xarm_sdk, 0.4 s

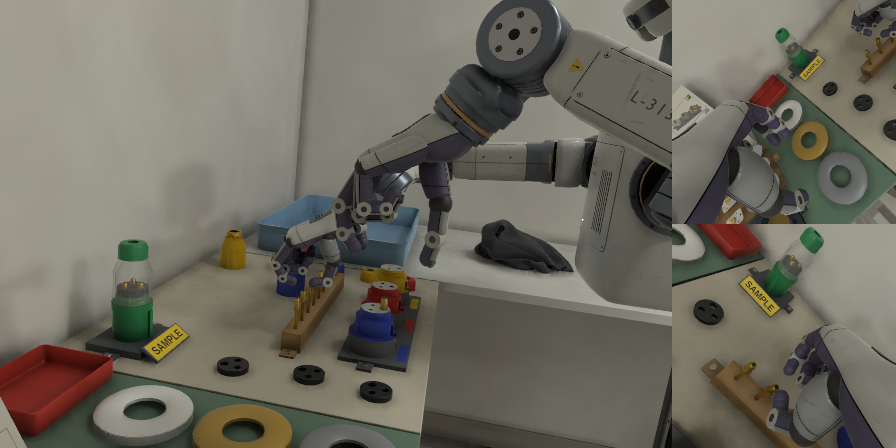R 575 85 867, 6 2 -100, 97 24 6, 9, tips 17 30 106, 18 64 107, 7 43 74, -10 40 66, -22 39 60. L 415 386 1033, 0 0 -100, -97 26 0, 60, tips 15 -9 125, 24 -84 126, 6 -84 126, -10 -40 66, -22 -39 59. Camera 374 938 1171, 17 -96 -21, -98 -20 9
right.set_servo_cartesian([575.3, 85.2, 866.7, 176.4, 0.0, 104.1])
right.set_gripper_position(78)
right.move_thumb(17.3, 29.8, 106.2)
right.move_index(17.8, 64.0, 107.3)
right.move_middle(6.6, 43.1, 73.9)
right.move_ring(-9.8, 39.8, 65.7)
right.move_little(-21.5, 39.0, 59.5)
left.set_servo_cartesian([415.1, 385.6, 1033.5, -180.0, -0.1, -104.9])
left.set_gripper_position(528)
left.move_thumb(14.8, -9.5, 124.6)
left.move_index(23.5, -84.1, 125.5)
left.move_middle(5.9, -84.1, 125.8)
left.move_ring(-10.2, -40.4, 66.3)
left.move_little(-21.8, -39.0, 59.3)

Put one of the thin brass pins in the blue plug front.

right.set_servo_cartesian([575.1, 86.8, 851.5, 176.3, -0.5, 104.1])
right.set_gripper_position(18)
right.move_thumb(17.3, 34.8, 106.2)
right.move_index(17.8, 60.0, 107.3)
right.move_middle(6.6, 43.9, 73.8)
right.move_ring(-9.8, 40.1, 65.7)
right.move_little(-20.6, 39.1, 60.0)
left.set_servo_cartesian([415.2, 385.6, 1033.5, -180.0, -0.1, -104.9])
left.set_gripper_position(527)
left.move_thumb(14.5, -9.7, 124.6)
left.move_index(23.4, -84.4, 125.5)
left.move_middle(5.8, -84.3, 125.9)
left.move_ring(-10.2, -40.4, 66.4)
left.move_little(-21.5, -39.0, 59.2)
